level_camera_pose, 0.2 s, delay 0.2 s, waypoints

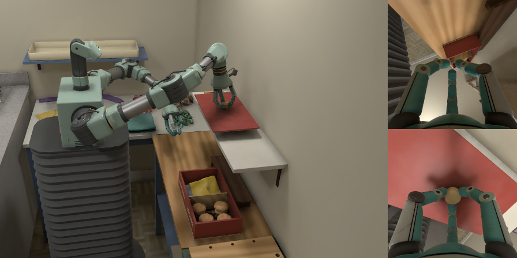R 167 720 1541, 21 98 4, 23 -1 -97, 25, tips 0 -20 145, 18 11 146, -18 10 145. L -51 970 1705, 31 69 -65, 89 3 45, 14, tips 0 15 147, 13 -7 147, -13 -8 146. Base. Camera 1156, 2 49 87, 100 -4 0
R542680635521598504523499403025t500500500i500500500m500500500 L487743676531569435589503545014t500500500i500500500m500500500 B500500500

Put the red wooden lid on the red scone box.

R537679631521598504523499403011t500526485i467480475m532483477 Lt500501500m499499500 B500501500
